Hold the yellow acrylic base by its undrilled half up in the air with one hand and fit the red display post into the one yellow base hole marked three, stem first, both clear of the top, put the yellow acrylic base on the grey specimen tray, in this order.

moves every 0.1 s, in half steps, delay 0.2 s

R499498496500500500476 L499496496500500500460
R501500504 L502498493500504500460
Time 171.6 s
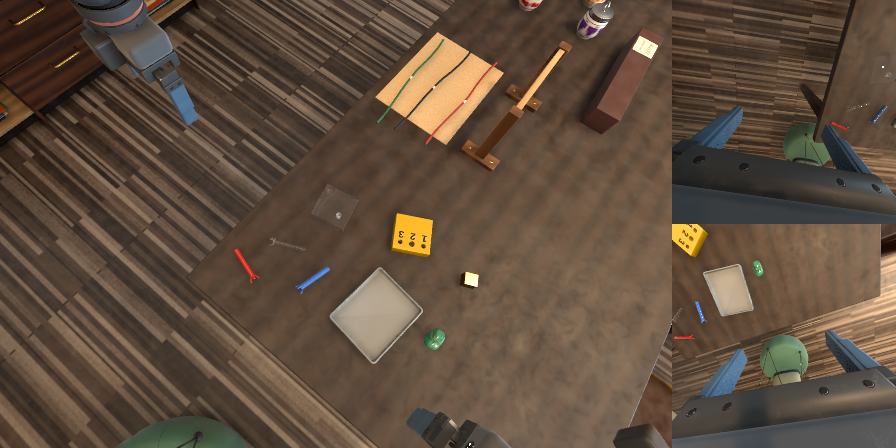C569 R537599225500600500572500430110e582562109 L443609340500600500572500430110e320571314

R501504514500496500500 L505500488500508500460
R504512532498492500500 L509506479500518500460
R506520552496490501500 L515514468500528500464
R507530572496486501500 L522520454500540500500
R508536584496482501500 L529526441500552500500
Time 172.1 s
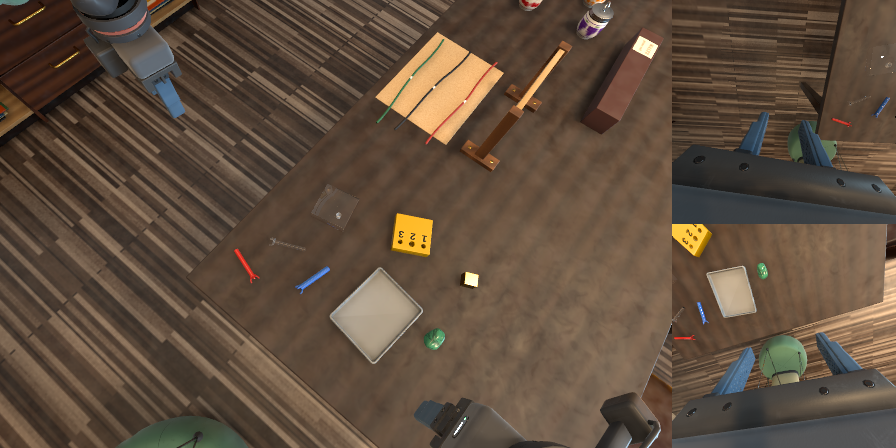C569 R538601231500600499575499433086e582563113 L445610337500600500564500424033e321572314

R509538588496482501500e486516596 L531530435500558500500e533506510
R510540592496482501500e481518599 L532532430500562500500e531500511
R510538590496482501500e479522598 L532534430500562500500
R510540590496482501500e475530601 L532536430500562500500
R510542590499482502500e472530597 L533538432500560498500
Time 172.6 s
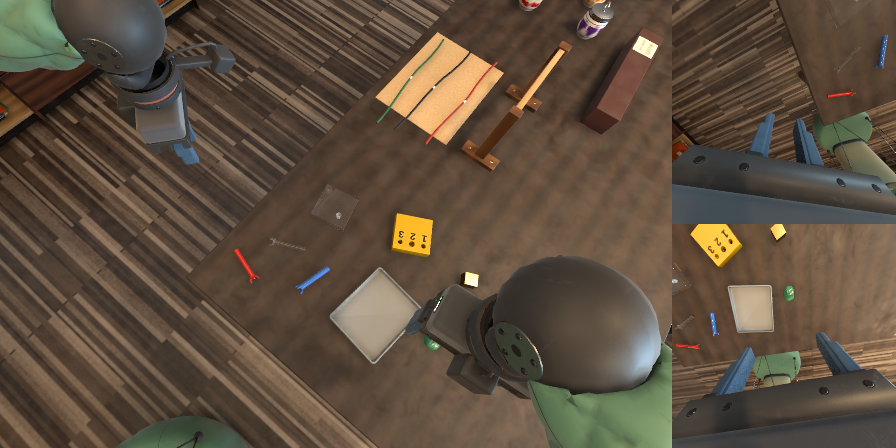C569 R541612255499600493584498446086e580567136 L453619321500600500518500402028e326573316

R510544592497482503500e466530599 L531540433500560498500
R510544590496480501500e461532602 L531542433500560500500
R509546588498482500500e458534599 L529542435500558500500
R511548586499482502500e454534598 L530544437500556500500
R509552586497482503500 L528548438500554500500
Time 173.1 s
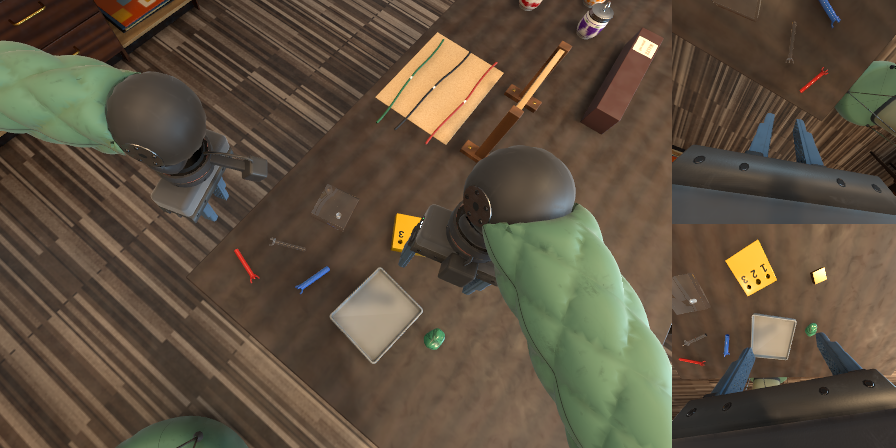C569 R543625281498599488592498462086e572573161 L461631304500600500461500408028e335575319

R508554583497484503500 L528552444500548500500
R507562579499484502500 L523556451500544498500
R507564564498486500500 L517552461500534498500
R505562546498488500500 L510544473500522500500
R504548526500492500500e464536546 L506532484500510500500
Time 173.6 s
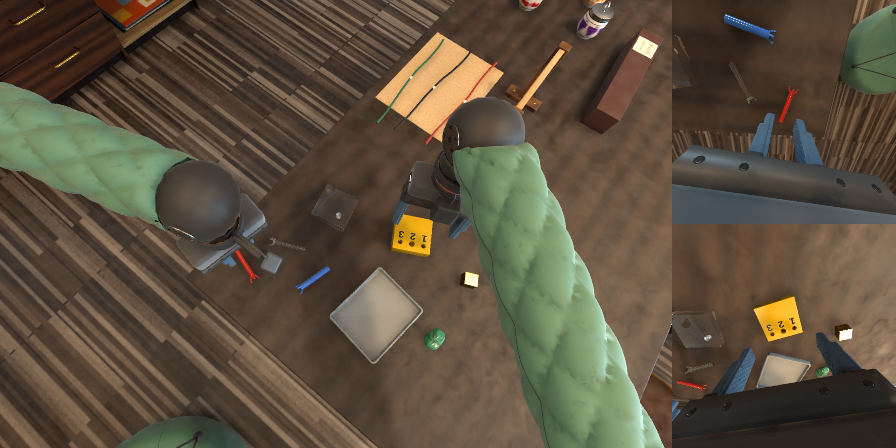C569 R546641304496599484597500477086e559582184 L469646289500600500423500436028e346580321

R502532508502496500500e479526526 L504520491500504500500
R500514500e485514516 L501508496
Re487514515 Le504502501
R500500498 L500498498
hold
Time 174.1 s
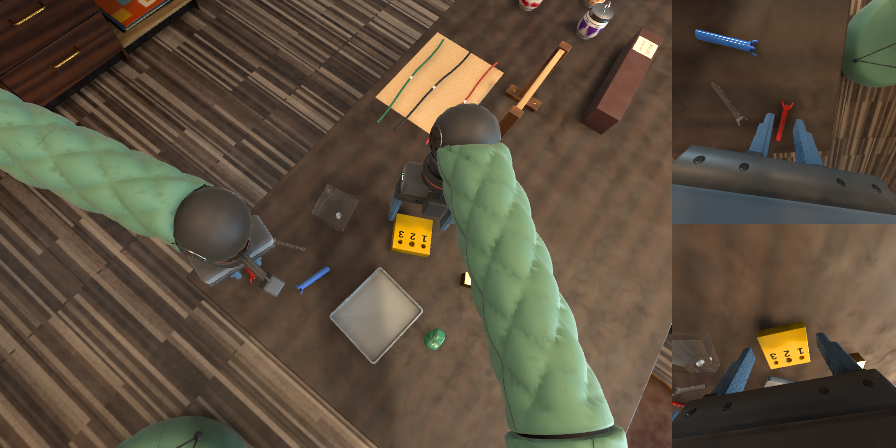C569 R546652309497598483598500482086e554588191 L470653286500600500419500442028e350584322

hold
hold
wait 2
R499494496
R499494494 L499494496
R501494494
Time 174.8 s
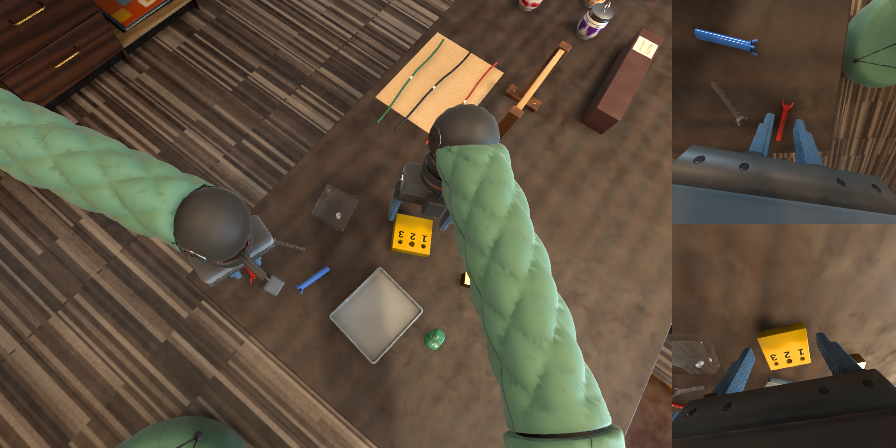C569 R546652309497599483598500482086e554588191 L470653287500600500419500442028e350583322

hold
hold
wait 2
R498502499 L500500498
R496504499 L500504498
R495506497 L498506499
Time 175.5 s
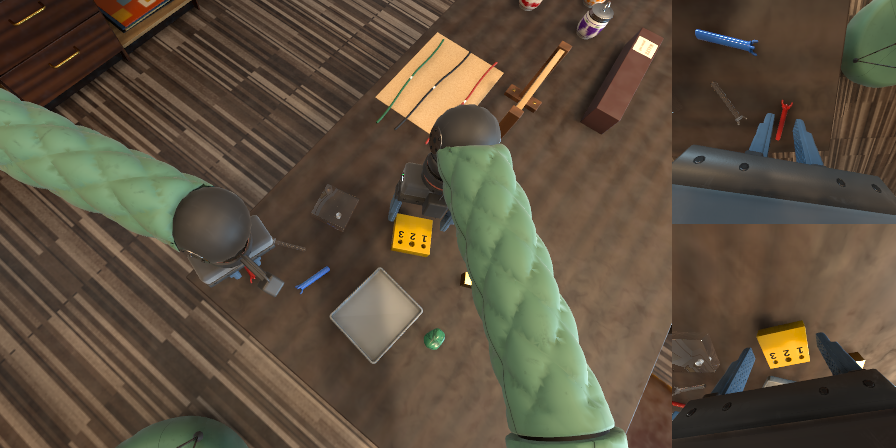C569 R547651309497599483598500482086e554588191 L470653286500600500419500442028e350583322

R497506497 L498506499
R499506496 L500504498
R499506496 L500504498
R499508496 L500506498
R499508496 L500506498
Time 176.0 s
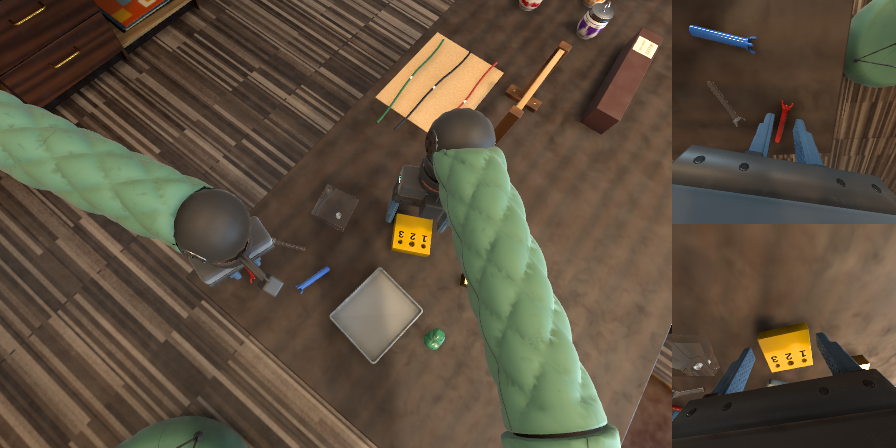C569 R546654309497599483598500482086e554590191 L469655287500600500419500442028e350584322

R499506496 L500504498
R499506496 L500504498
R499504496 L500504498
R499506496 L501504498
R499506496 L501504498
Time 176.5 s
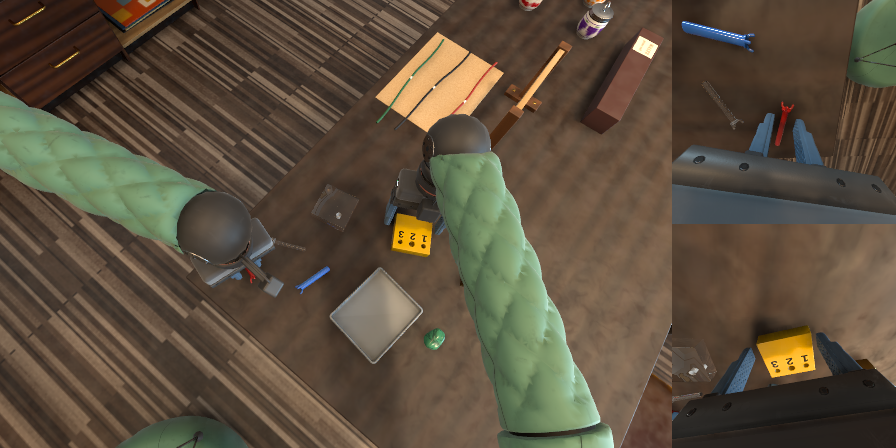C569 R546657309497599483598500482086e554591191 L469657287500600500419500442028e350585322

R499504496 L499506496
R499500496 L499504496
L500502498
hold
hold
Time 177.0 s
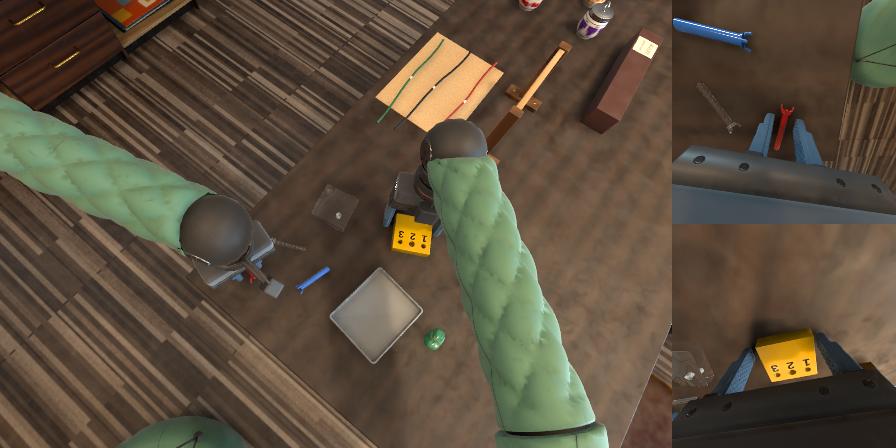C569 R545659309497599483598500482086e554592191 L469660287500600500419500442028e350586322

hold
R500498498500500500460 L500498498500500500472
R500496498500500500460
R499496496500500500460
R501496496500500500460
R501498498500500500490
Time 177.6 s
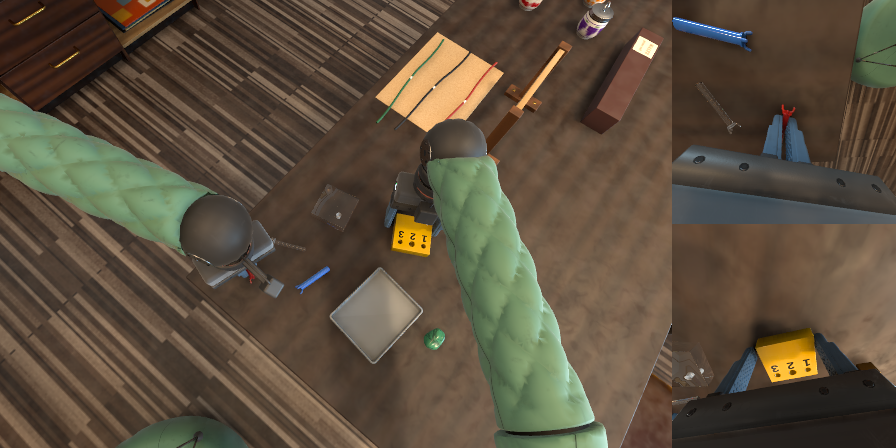C569 R545658309497598483598500482071e554592191 L469660287500600500419500442007e350586322

R500498498500500500490
R499494496500500500490 L501494496
R499484496 L501484496
R496466491503508503500e497492503 L503464497500498498500
R488444478504522507500 L511440495498494492500
R483430463503540514500 L523420492497490488500
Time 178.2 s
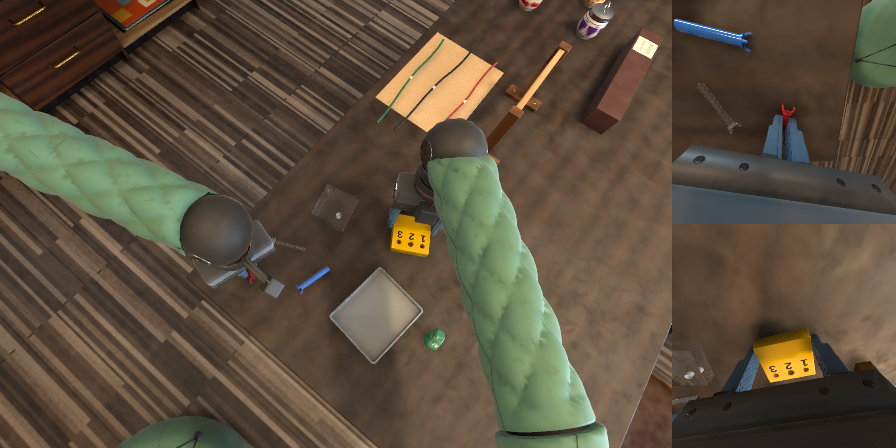C569 R545658309497598483598500482069e554592191 L469659287500600500419500442007e350586322

R475434446503560520500e541504447 L538406489495484481500e500476498
R470444435500572527500e548510429 L554402487491476473500
R467454432497576530500e548520427 L567402486488470466500
R465460434492576533500e544530428 L574408484484468461500
R465466434486576536500e541532424 L580412483479466458500
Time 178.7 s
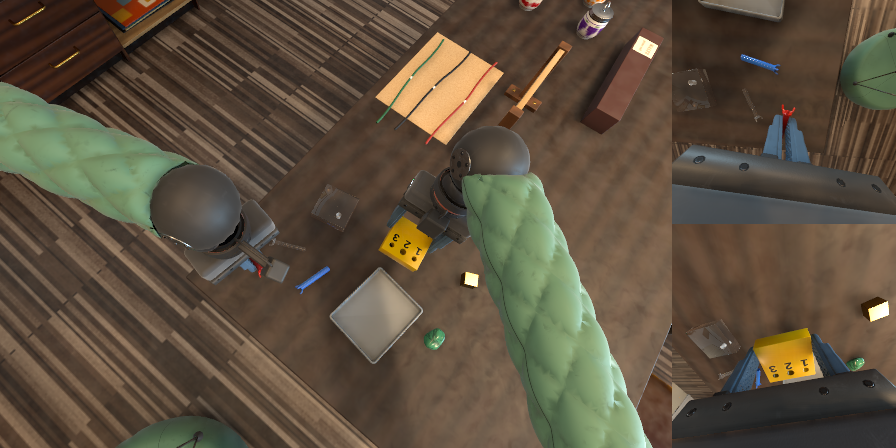C569 R540643298478597491581513443069e565588176 L478638285515599497428509432007e348579322

R465474434482572537500e537532425 L584420482475466457500
R467476432477570541500e533534424 L592424480473466455500
R468476436475564541500 L598430478471466456500
R471480441474556537500 L603444477467470459500
R478486454477542530500 L600468478471476464500
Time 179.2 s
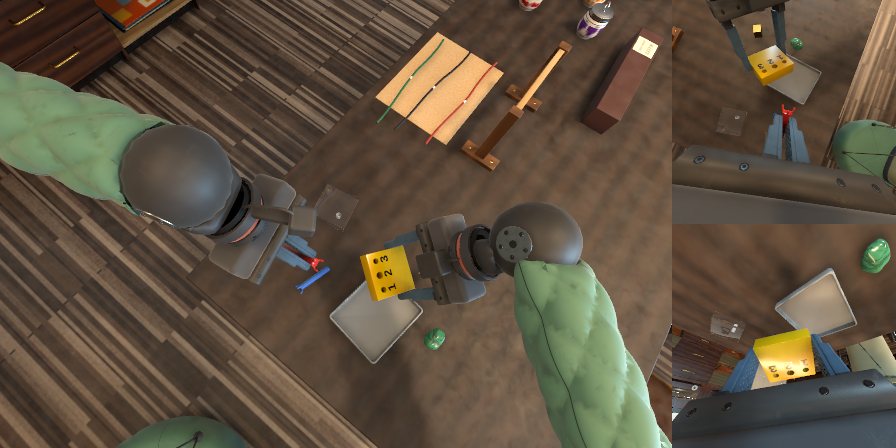C569 R531635280447585505519518404069e577594152 L500615281553584489458514410007e350579322

R484490469483530523500 L594494479476482471500e565534505
R491494482491516514500 L574516484485488481500
R496494491496506507500 L549524488491494490500
L527522491
L513514495
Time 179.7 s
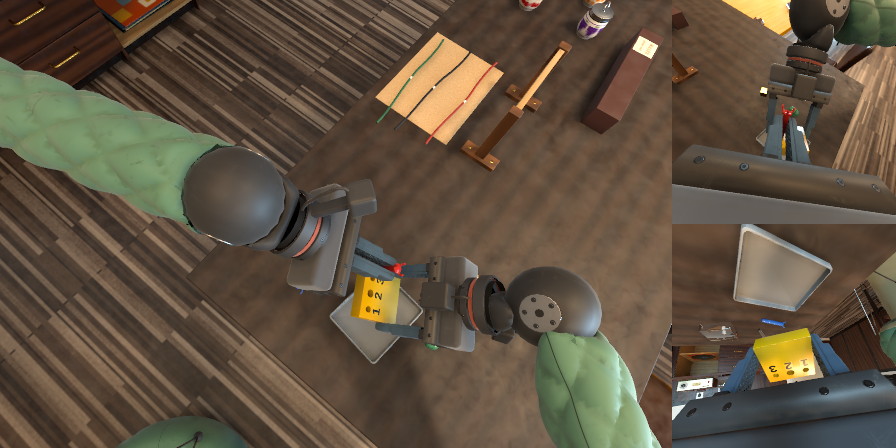C569 R525632270431571513482501402069e582599138 L525609276576563485480501402007e363585323

L505506497
hold
hold
L499498496
R499498496
hold
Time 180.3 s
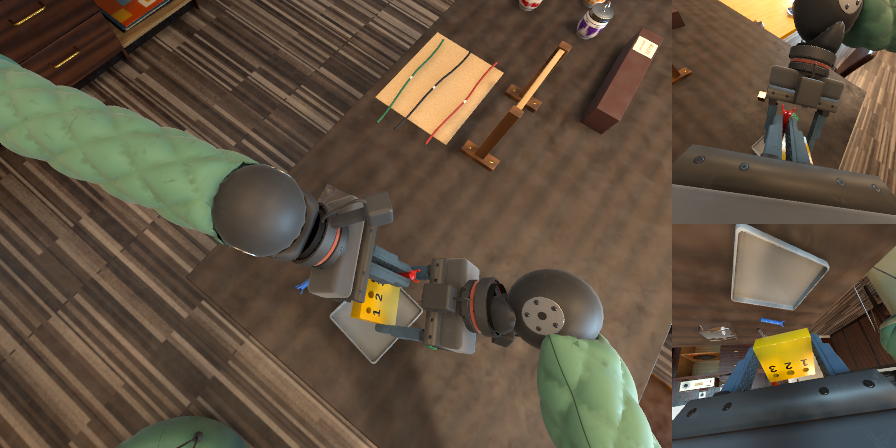C569 R525632270431571513481500402069e582599137 L529613275578561484481500402007e367587323

R500496498
hold
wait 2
L500498498
L499502496502498500500
L499504494501498498500
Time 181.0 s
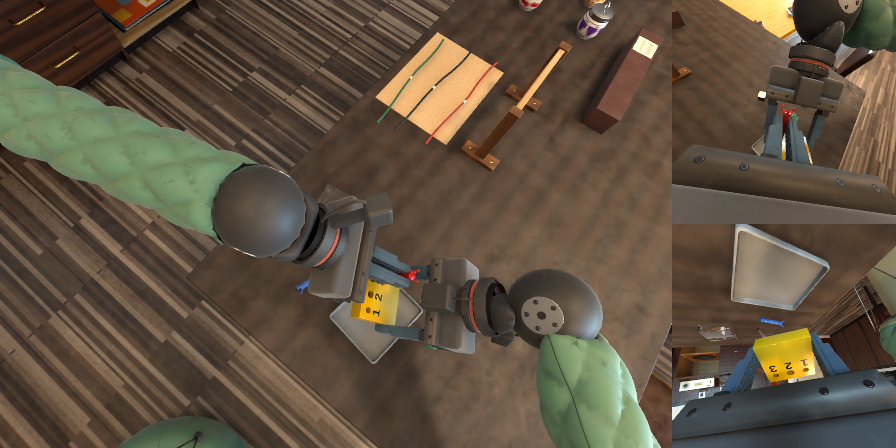C569 R525632270431571513481500402069e582599137 L529613275578561484481500402007e367587323

L497504495
L496502499
L496504499
L495504497
hold
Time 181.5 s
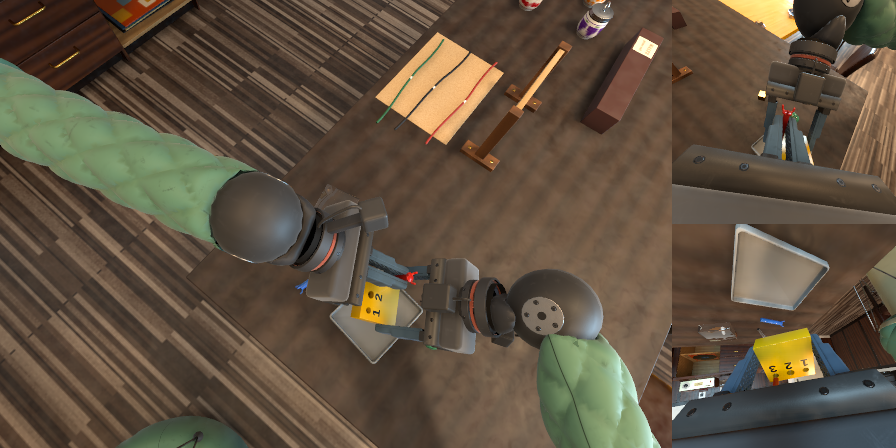C569 R525632270431571513481500402069e582599137 L529614275578560486482500402007e366588323

L498500499
L498500499
hold
L497500497
hold
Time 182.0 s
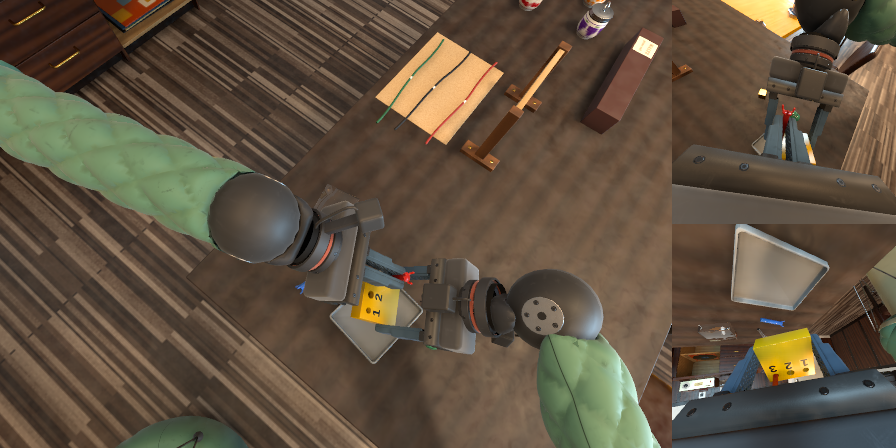C569 R525632270431571513481500402069e582599137 L528615275578560485482500402007e366589323

L496502499
L496504499
L493506498
L493506498
L493506498
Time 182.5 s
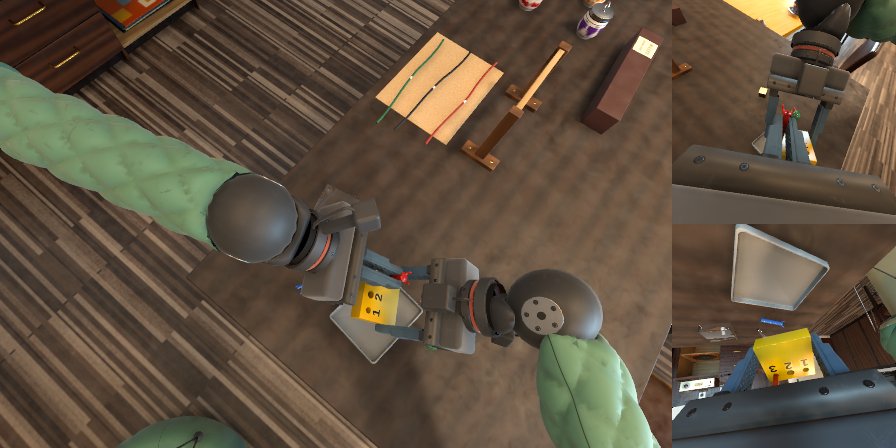C569 R525632270431571513481500402069e582599137 L527616275578560485482500402007e365590323

L494506499
L496504499
L496502499
hold
hold
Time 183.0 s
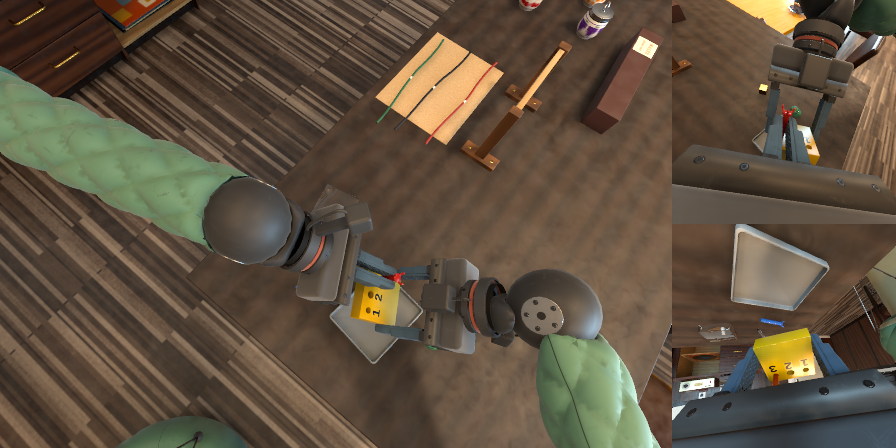C569 R525632270431571513481500402069e582599137 L526618275578560485482500402007e363591323

hold
L500498498500500500500
hold
hold
hold
L499498496500500500521
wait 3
L500496498
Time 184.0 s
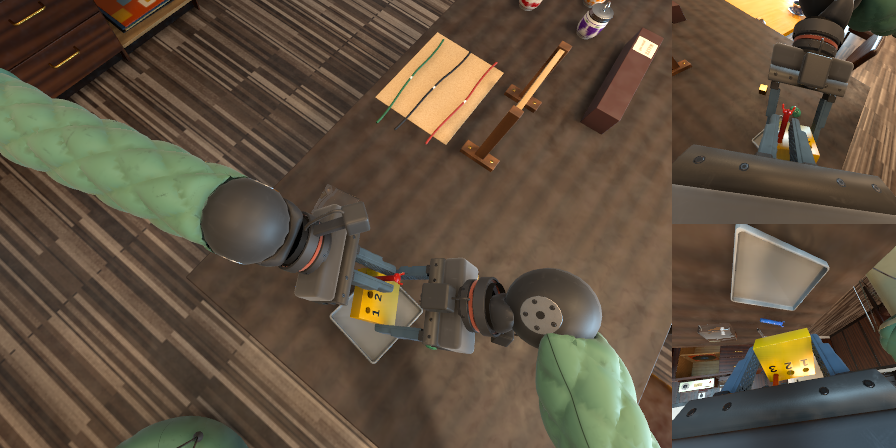C569 R525632270431571513481500402069e582599137 L525619275579560485482500402026e363591323

L496494499500500502500
L490490500
L482484500
L471476501
R501500496497506495500 L462468503
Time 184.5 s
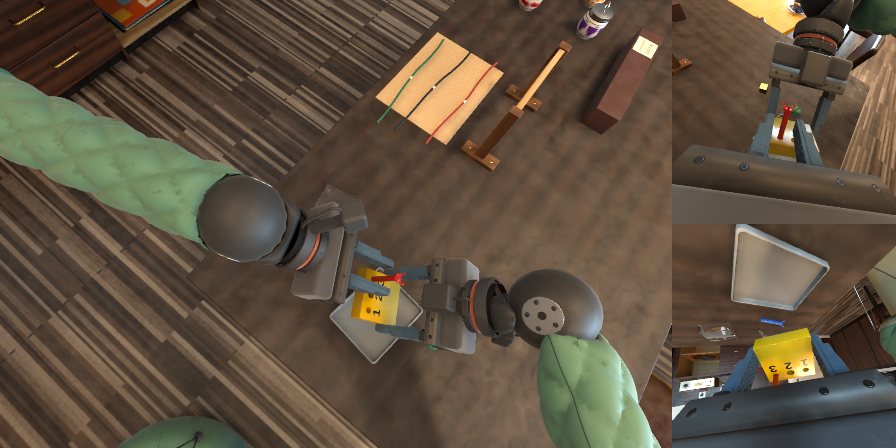C569 R525632270431571513481500402069e582599137 L524618276578560485482500402028e362591323

R502506493490512486500 L454462505
R505516488481524474500 L448458506
R507526486475536463500 L444454507
R512538483473548455500 L446456507e455482492
R514548482476554450500e490424519 L452460507e463488493
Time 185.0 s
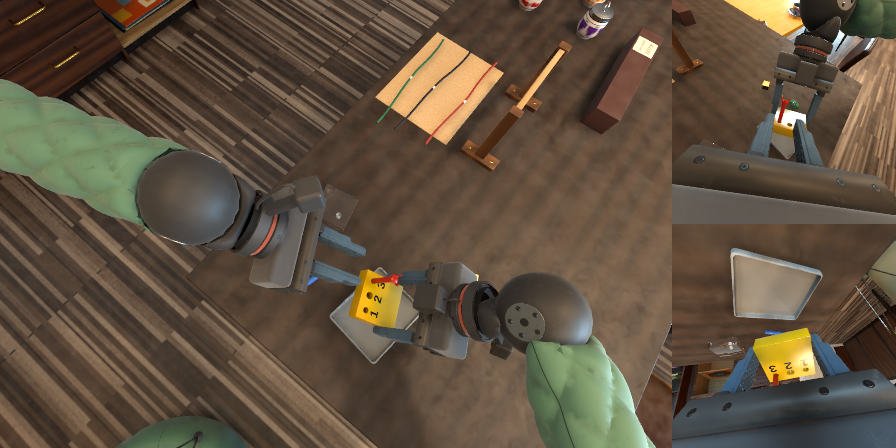C569 R526635268443581514467493406069e582593136 L512609277578560485482500402028e351588322

R517556484483550455500e488438526 L462466505e472496494
R513558486489540464500e490464525 L470474503
R508552490495524479500e492492525 L482484500
R503528495498510492500e495504520 L489488498
R501512496e498512511 L495492497
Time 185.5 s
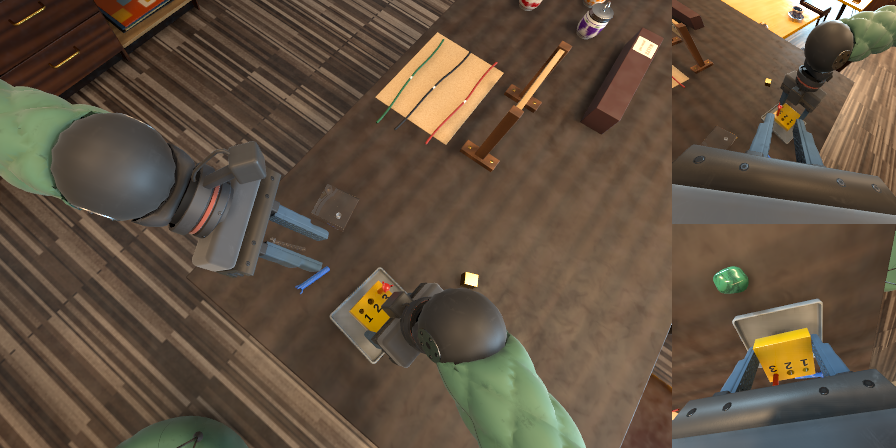C569 R530650265485598513429499430069e580576139 L501600280578560485482500402028e338584320

Re498512511
hold
hold
hold
hold
hold
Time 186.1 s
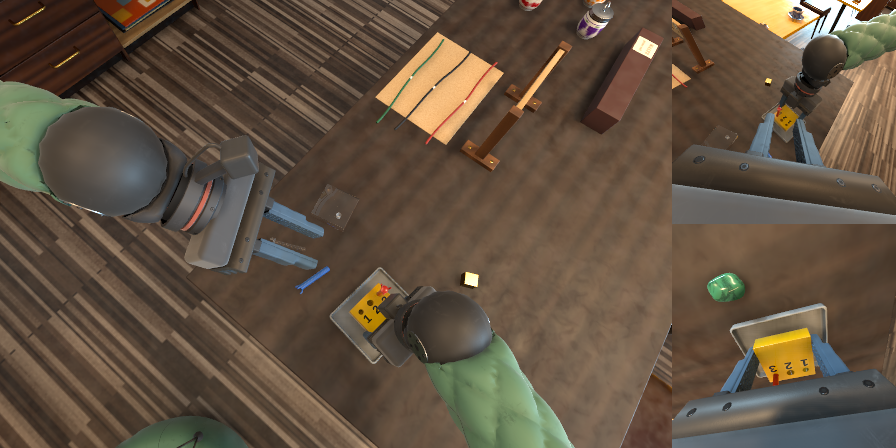C569 R530653265487598513427499431069e580576140 L500599280578560485482500402028e336584320

L501498496
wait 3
R500498498500500498500
R500502500
R502504500500500498500
R504506499
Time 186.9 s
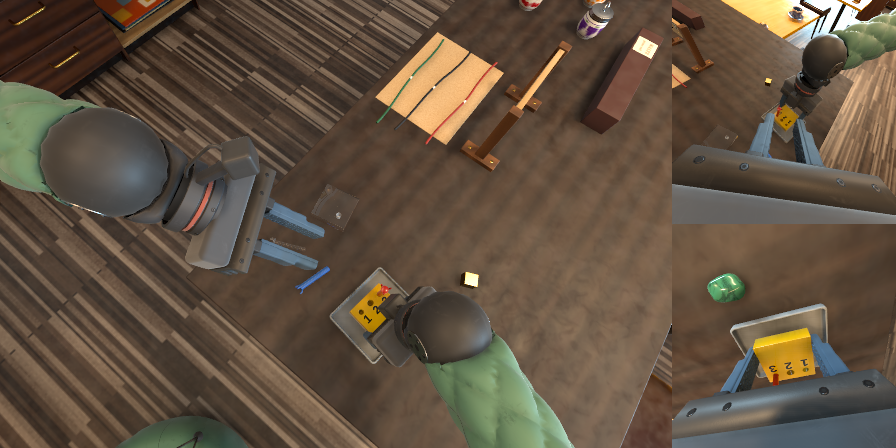C569 R530653265487598513427500431069e580576140 L500599280578560485482500402028e337584320

R504506499
R502506500
R501506498
R501506498
R500504498
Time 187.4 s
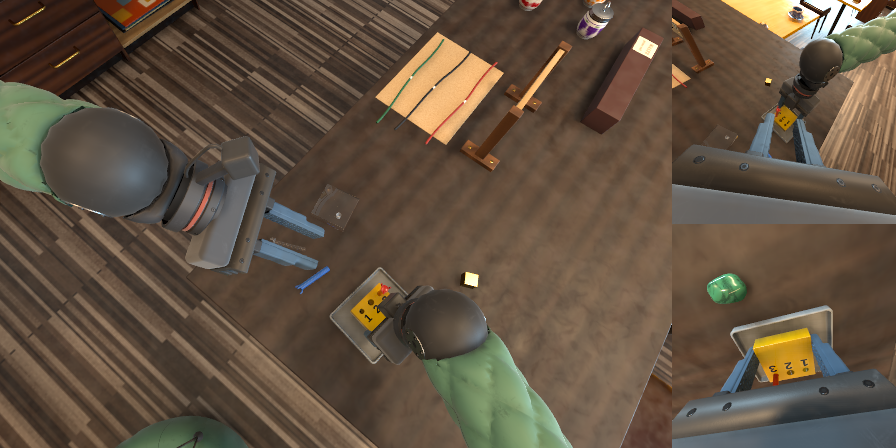C569 R531656265488598513427500431069e580577141 L500599280578560485482500402028e337584320

R500504498
R500502498
R500496498
hold
hold
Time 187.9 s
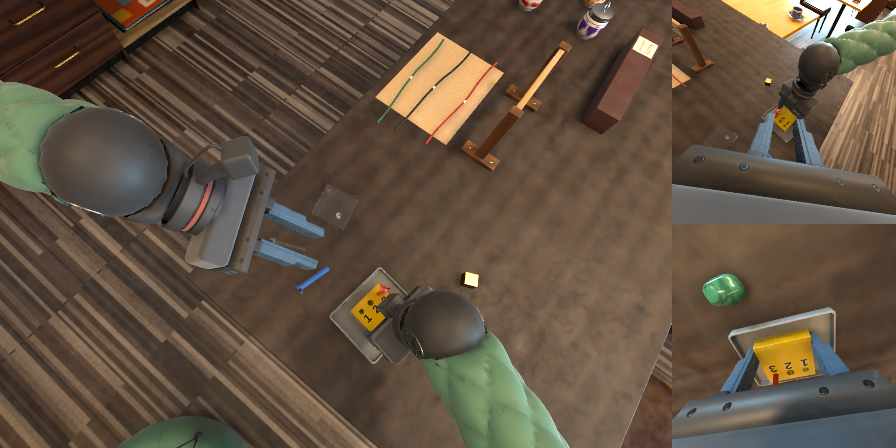C569 R531657265488598513427500431069e580578141 L500599280578560485482500402028e337584320

hold
hold
hold
R501498496500500500515
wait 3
R500496498
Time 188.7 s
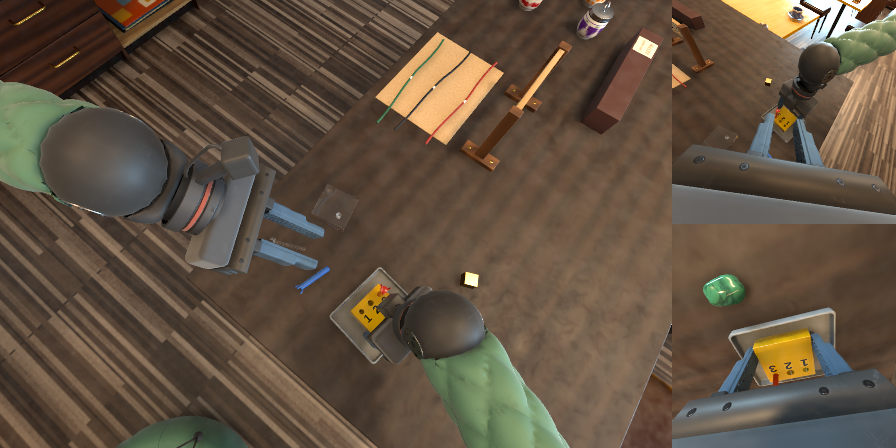C569 R531657265488598513427500431084e580578141 L500599280578560485482500402028e337584320

R500490498
R501480496
R504462493
R508444490
R510424489
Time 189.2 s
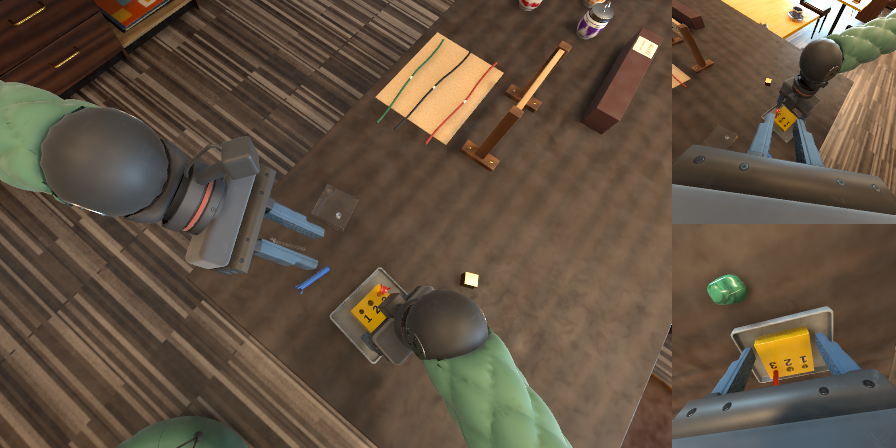C569 R531655265488599512427500431084e580577141 L500599280578560485482500402028e337584320

R509412487e496466493
R507416488e496466493
R508428490e497476495
R506450492e498486499
R504468493
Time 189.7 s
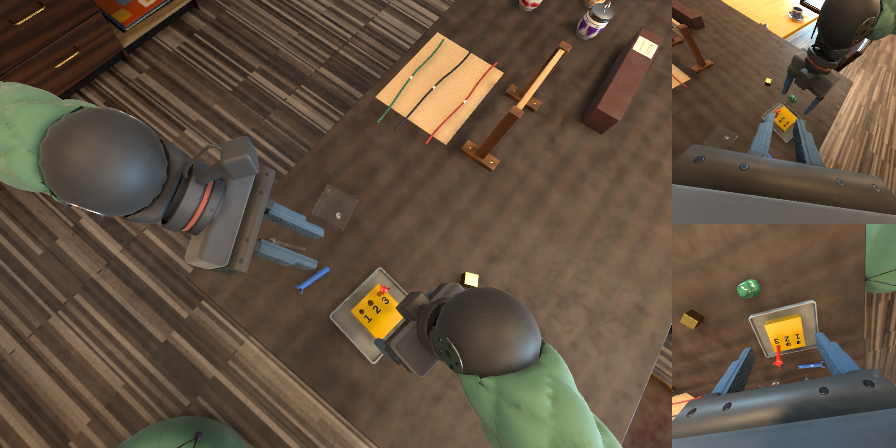C569 R533635262488598513427500431084e580568136 L500599280578560485482500402028e337584320

R501484496
hold
hold
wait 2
R501498496
hold
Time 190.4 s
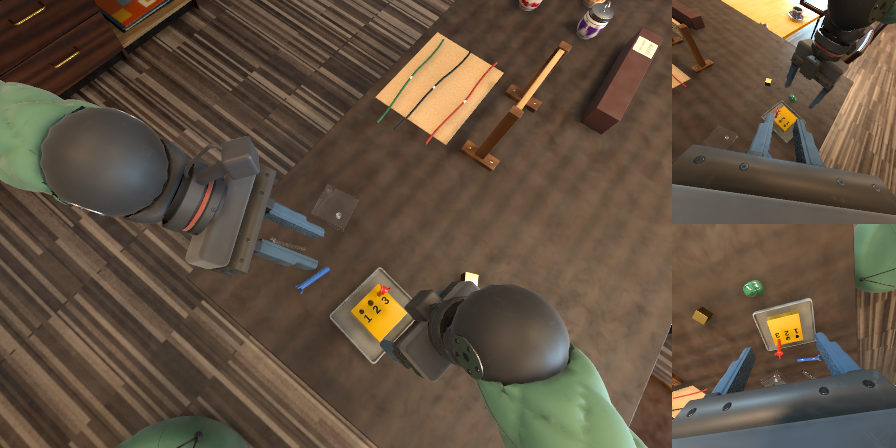C569 R534629262488599512427500431084e579565134 L500599280578560485482500402028e337584320

hold
R500496498
hold
hold
hold
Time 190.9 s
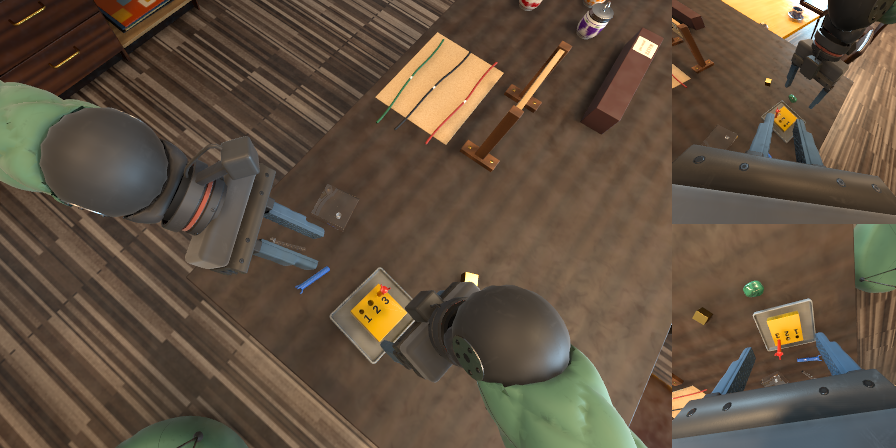C569 R534629262488599512427500431084e579565134 L500599280578560485482500402028e337584320

hold
hold
hold
hold
hold
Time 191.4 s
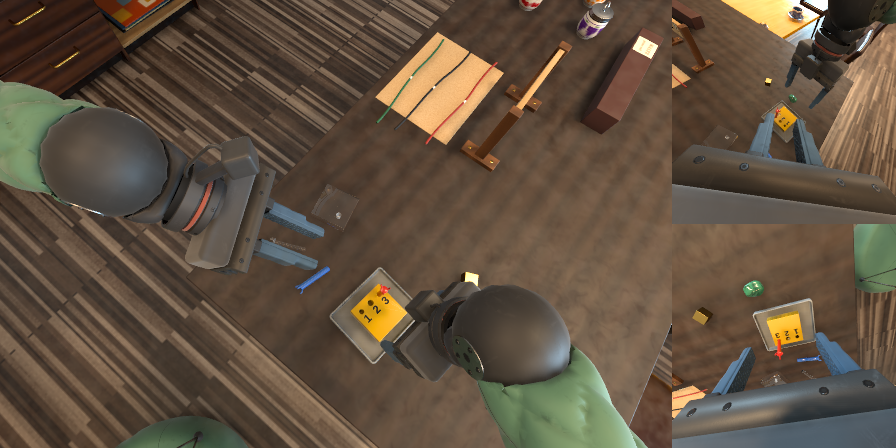C569 R534629262488599512427500431084e579565134 L500599280578560485482500402028e337584320

done
